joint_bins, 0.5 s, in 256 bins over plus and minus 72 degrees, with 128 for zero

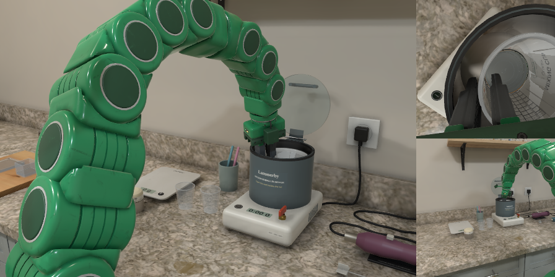R joints 104 8 -11 20 25 21 115, 50 -670 165, 4 -26 -97, -60 -78 19, 18. Camera -352 209 521, 53 -80 -29, -83 -55 -1

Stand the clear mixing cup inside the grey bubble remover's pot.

129 127 128 126 126 131 129 47
